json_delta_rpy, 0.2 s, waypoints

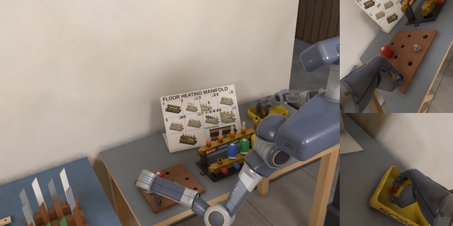R 725 -402 14, 15 -8 -99, 99 -6 15, 30, tips 15 24 124, 24 70 126, 6 68 125, -10 42 57, -22 41 52. L 467 464 27, 0 0 -100, -82 57 0, 3, tips 15 -33 125, 16 -59 126, 6 -44 75, -10 -40 66, -21 -39 60. Base. Camera -565 955 1129, 75 -42 -51, -53 -85 -7

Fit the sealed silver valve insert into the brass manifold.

{"right": {"position": {"x": 0.0, "y": 0.1, "z": -0.1}, "grip": 0.41, "thumb": {"thumb_x": 0.1, "thumb_y": -4.4, "thumb_z": -0.1}, "index": {"index_x": 0.0, "index_y": 5.1, "index_z": 0.0}, "middle": {"middle_x": 0.0, "middle_y": 6.0, "middle_z": 0.0}, "ring": {"ring_x": 0.0, "ring_y": -2.0, "ring_z": 7.0}, "little": {"little_x": 1.0, "little_y": -2.0, "little_z": 6.0}}, "left": {"position": {"x": -0.2, "y": 0.2, "z": -0.3}, "grip": 0.00, "thumb": {"thumb_x": 1.0, "thumb_y": -4.0, "thumb_z": -1.0}, "index": {"index_x": 1.0, "index_y": 4.0, "index_z": -1.0}, "middle": {"middle_x": 0.0, "middle_y": 0.0, "middle_z": -1.0}, "ring": {"ring_x": 0.0, "ring_y": 0.0, "ring_z": -1.0}, "little": {"little_x": 0.3, "little_y": -0.1, "little_z": 0.0}}, "base": {"forward": -0.1, "left": -0.1, "turn_left": 0.0}}
